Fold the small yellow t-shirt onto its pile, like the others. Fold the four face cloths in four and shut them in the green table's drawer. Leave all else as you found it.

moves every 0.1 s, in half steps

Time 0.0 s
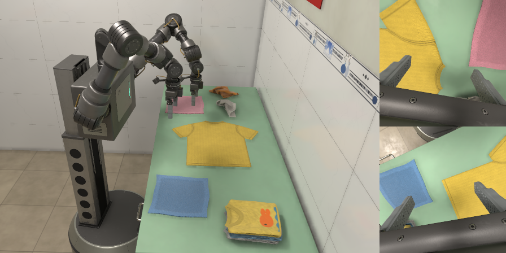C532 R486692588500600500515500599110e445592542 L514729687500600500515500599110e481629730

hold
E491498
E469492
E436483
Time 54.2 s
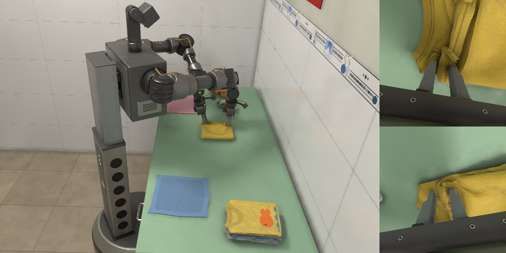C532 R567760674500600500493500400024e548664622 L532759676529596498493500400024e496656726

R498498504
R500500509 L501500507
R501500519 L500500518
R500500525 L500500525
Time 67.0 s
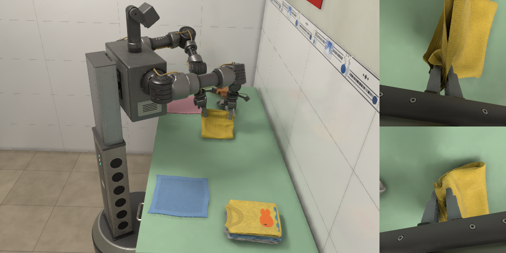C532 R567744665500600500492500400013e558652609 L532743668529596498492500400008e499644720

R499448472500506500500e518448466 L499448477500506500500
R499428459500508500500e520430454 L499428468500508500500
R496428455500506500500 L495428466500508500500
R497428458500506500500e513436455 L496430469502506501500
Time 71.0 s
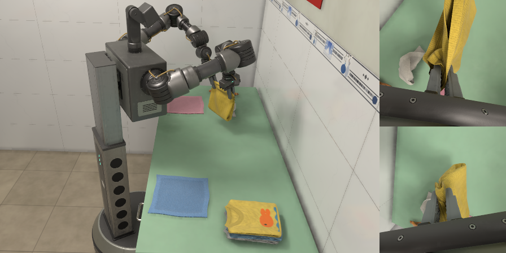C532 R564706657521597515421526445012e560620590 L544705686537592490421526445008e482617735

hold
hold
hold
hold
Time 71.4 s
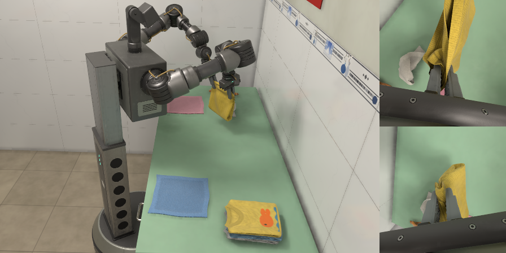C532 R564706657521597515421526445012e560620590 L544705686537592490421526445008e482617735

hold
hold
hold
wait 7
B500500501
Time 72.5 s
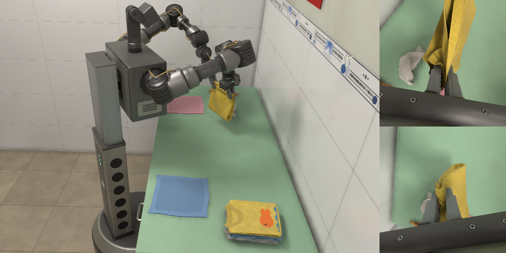C532 R564706657521597515421526445012e560620590 L544705686537592490421526445008e482617735

B498500507
B494500518
R497498501 L497500501500500500500 B489500533
R494498503499500497500 L494498503 B484499548
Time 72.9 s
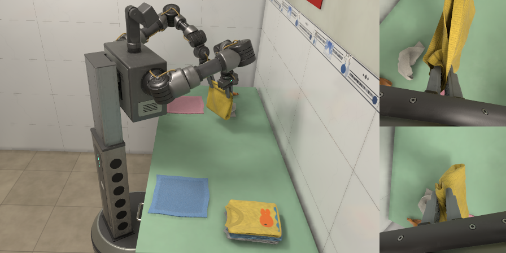C532 R561707662520597516423525441012e559620595 L540706690537593492423526441008e474617736

B480499560
B477499568
R497498500 B475498573
L498498499 B474498577
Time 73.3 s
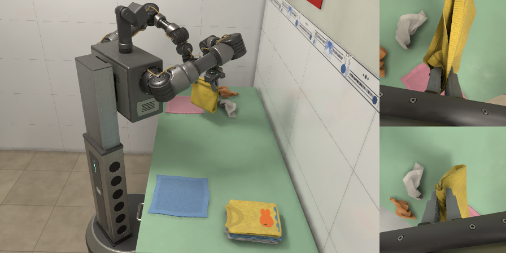C532 R541706681517597519436526428012e552619615 L515706704538592499436526428008e442617738

B473498578
L497498500500498500500 B475498574
R500498500 B477498569
B480499559
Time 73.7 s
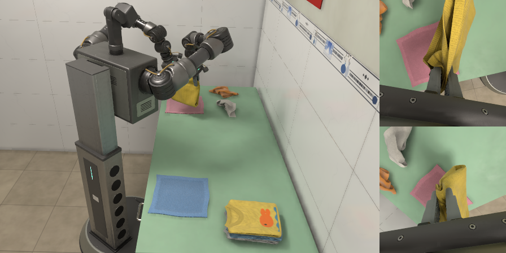C532 R514706698513596523453526416012e540619636 L483705715538592507453526415008e406617732

L504502499 B483499549
R505500497 B487499536
B492500523
R503500498 L504500500 B495500509
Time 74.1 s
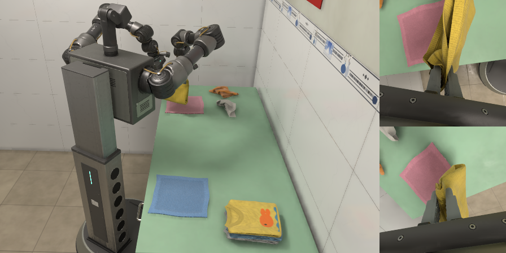C532 R499706703510596524463526411012e531619645 L467705717537592512463526411008e388617725

R506502499 B491500501
R506502499 B478500499
L500498496 B463500499
B451500499
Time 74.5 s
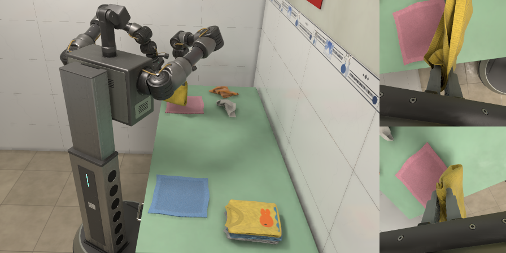C532 R498708700510597523463525411012e528620638 L465707714536593511463525410008e384617718

B443500499
B437500500
B435500500
B438500500
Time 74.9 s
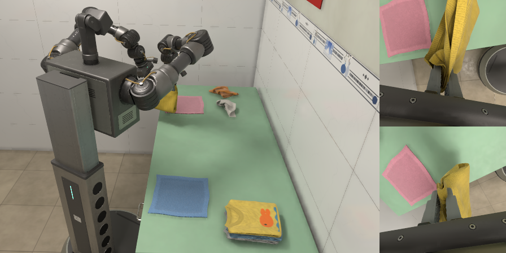C532 R482705674510596525463527411012e515619616 L450705687537592512463526411008e371617696

B443500499
B452500499
B464500500
B478500500
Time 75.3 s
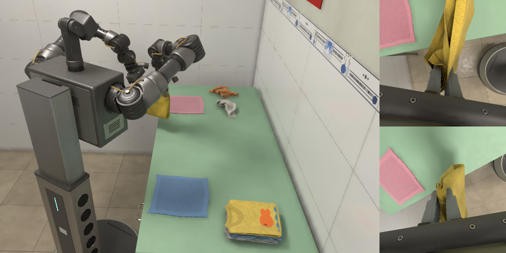C532 R473706656510596524463527411012e505620599 L440705670536592512463526411008e362617679

hold
B498500495
B501500488
B501500479
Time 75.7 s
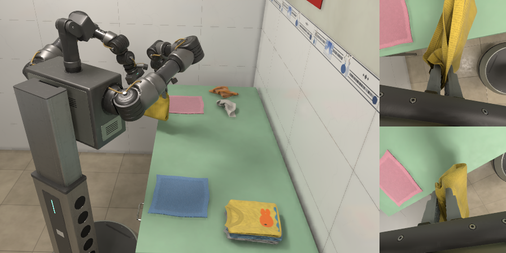C532 R474707654510597524461526411012e505620595 L442706668536593511462525411008e362617677

B500500471
R500496493 L500496493 B500500463
B500500455
B500500448
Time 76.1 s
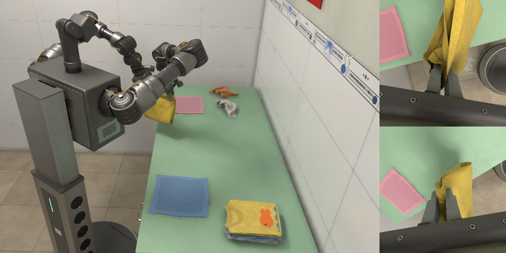C532 R484706644513596523453526416012e509619582 L454705661538592508453526415008e376617679

R503502500 L504502502500502500500 B500500442
B500500436
R500498494 B500500430
B500500425
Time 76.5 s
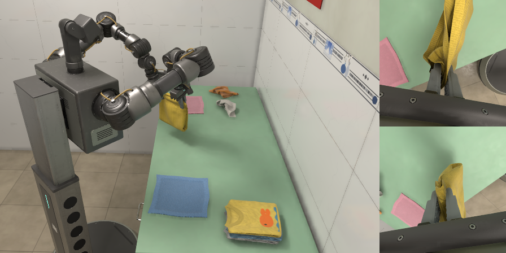C532 R501706624517597520439526426012e514619558 L474706646538592500438526426008e400617678

L500498497 B500500422
R501500498500502500500 B500500419
B500500416
B500500414
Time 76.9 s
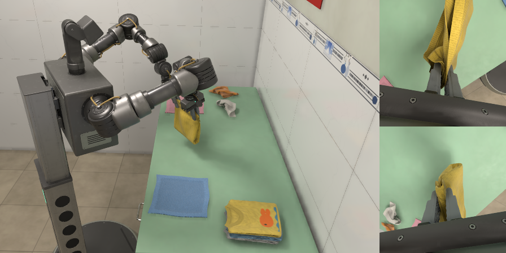C532 R516707594521597516423526442012e514620528 L495706622537592491423526442008e430617670

B500500412
L499500497 B500500413
B500500413
B500500413
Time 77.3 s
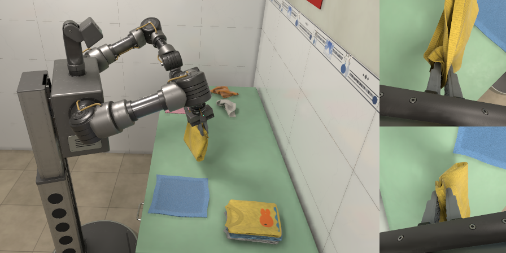C532 R524706559524597510411526463012e505620495 L511706592534592482411526463008e460617654

B500500415
B500500419
B500500422
B500500426
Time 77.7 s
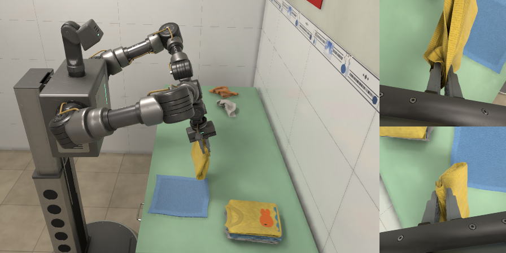C532 R524706526526597504405526485012e491620468 L518706560529592475405526485008e484617632

R500498502 B500500431
L500498502 B500500439
B500500444
B500499451
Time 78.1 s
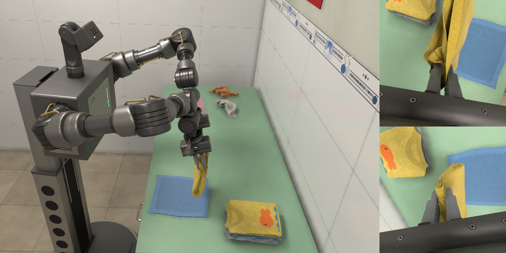C532 R518706500526597499404526503012e475619449 L519706535524592470403526503008e498617612

B500499457
R500500502 L498500502 B500499465
B500499473
B500499482
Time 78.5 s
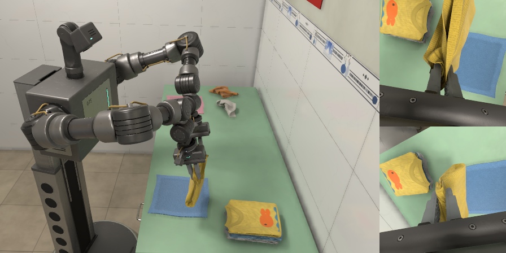C532 R512706486526596496404526513012e464620440 L517706521521592468404526513008e505617600

L501500504 B500499489
R501498504 L501500504 B502499496
B512499500
L501500502 B527500501
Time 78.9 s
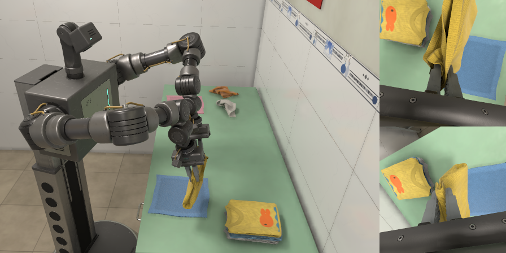C532 R511706484526596496405526515011e463620438 L517705518520592467405526515008e508617597

B541500503
B552500505
B559500504
B562500504
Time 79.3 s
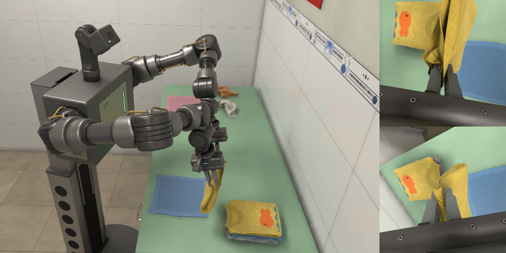C532 R532706478526597496405526515011e482619433 L537706512520592467405526515008e526617591

B558500503
B550500502
B541500502
L494496502 B528500502
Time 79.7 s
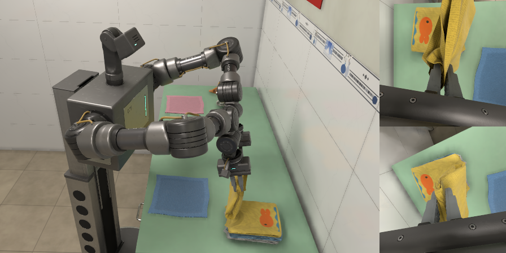C532 R553707472526597496405526515011e503619427 L558706506520592467405526515008e547617586

hold
hold
hold
hold
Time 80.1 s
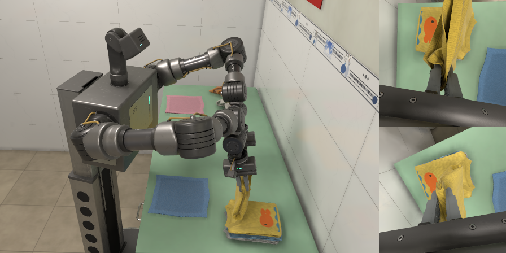C532 R556706472526597496404526514011e507619427 L561706507520592467404526514008e549617586

R501502498
hold
hold
hold
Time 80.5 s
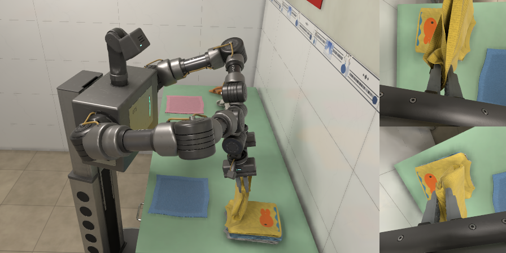C532 R556707471526597496405526515011e506620427 L561706506520592467404526515008e550617585

R496496501500500500500
R498498501
hold
hold
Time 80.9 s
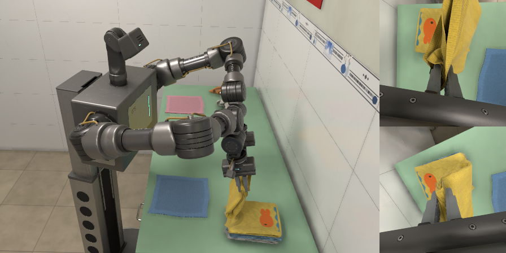C532 R555706472526597496405526514011e506620427 L561706506520592467405526515008e549617585

hold
hold
hold
hold
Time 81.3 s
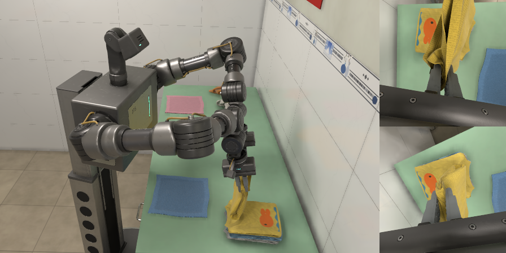C532 R555706472526597496405526514011e506620427 L561706506520592467405526515008e550617585

hold
hold
hold
hold
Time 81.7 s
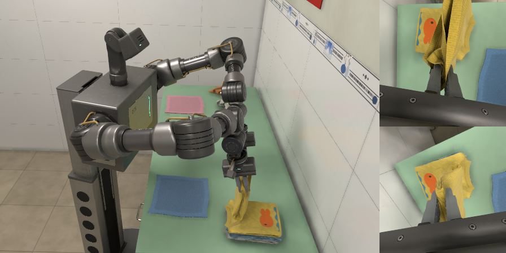C532 R555706472526597496405526514011e506620427 L561706506520592467405526515008e550617585

hold
hold
hold
hold
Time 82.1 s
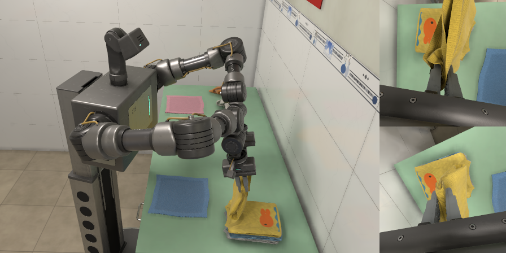C532 R555706472526597496405526514011e506620427 L561706506520592467405526515008e550617585

hold
hold
hold
hold
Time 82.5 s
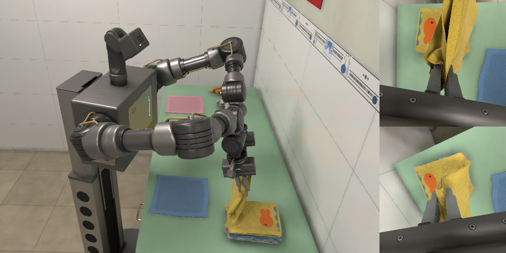C532 R555706472526597496405526514011e506620427 L561706506520592467405526515008e550617585

hold
hold
hold
hold
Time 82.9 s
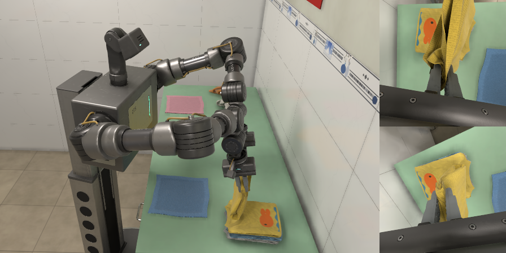C532 R555706472526597496405526514011e506620427 L561706506520592467405526515008e550617585

hold
hold
hold
hold
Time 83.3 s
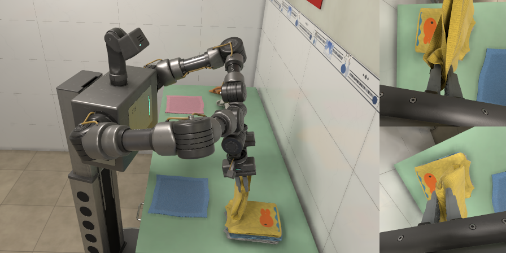C532 R555706472526597496405526514011e506620427 L561706506520592467405526515008e550617585

hold
hold
hold
hold
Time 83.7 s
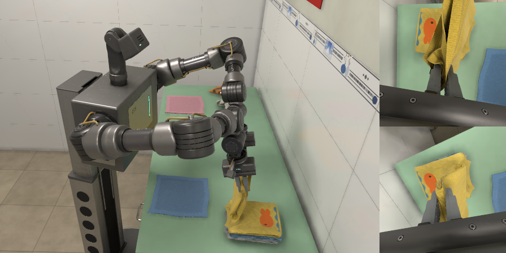C532 R555706472526597496405526514011e506620427 L561706506520592467405526515008e550617585

hold
hold
hold
hold
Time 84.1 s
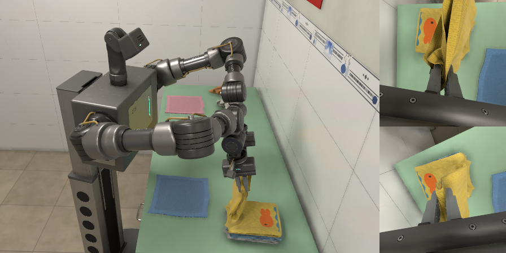C532 R555706472526597496405526514011e506620427 L561706506520592467405526515008e550617585

hold
hold
hold
hold
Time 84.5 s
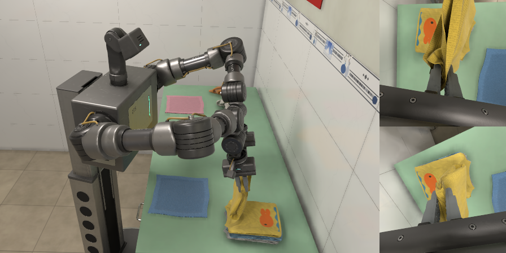C532 R555706472526597496405526514011e506620427 L561706506520592467405526515008e550617585

R538502489499498498500 L537502490499498498500
R579504477499496498500 L573504479499496498500
R605508468501494498500 L598508470499494498500
R610510469501494496500 L603508468501494496500
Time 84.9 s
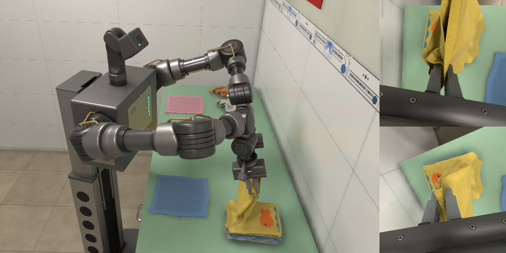C532 R567707468526596496404526512012e508622429 L571706503521592468404527512008e550620583

R609508467501494496500 L601508469501494496500
R604506470498494494500e525522551 L596504472500494494500
R590510479500496494500 L582510483498496494500
R576518489499498490500 L572518490498498492500
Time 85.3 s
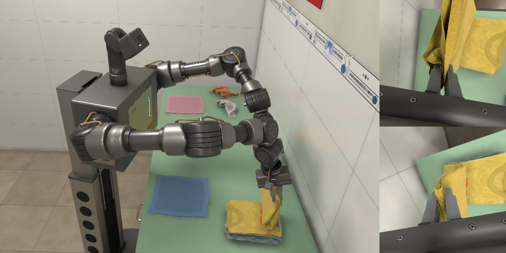C532 R586709463529596498405529508012e513627437 L589708498525592469405529509008e551624575

R567524495499500490500 L565524496499500490500
R559526496497500490500 L559524496499500490500
R539526497500502492500 L538524495500500492500
R516528498 L515528500500500494500
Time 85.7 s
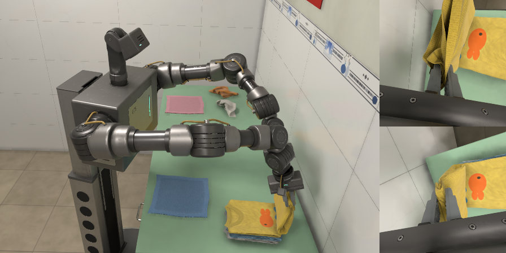C532 R598713462534594497406534508012e517634444 L600713497530590468406534508008e552630571

R499530498500502494500 L500530500500500494500
R492532500498500494500 L494532500500500494500
R482534501499500490500 L482534501499500490500
R470536502499500488500 L470534504498500486500
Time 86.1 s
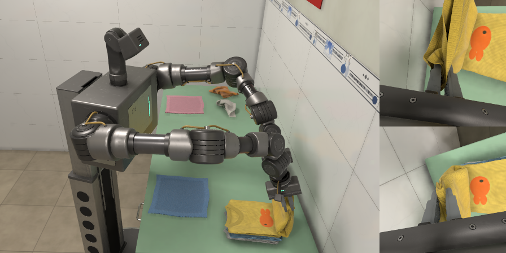C532 R596720462538592496408538508011e516637441 L600719497534589468408538508008e552633571

R461534503499500484500 L460536505498500484500e504508515
R457532504499500484500 L457532504498500484500
R459530503499500484500e485510454 L459530503500500485500
R463530502500500485500e488510464 L463528502500500485500
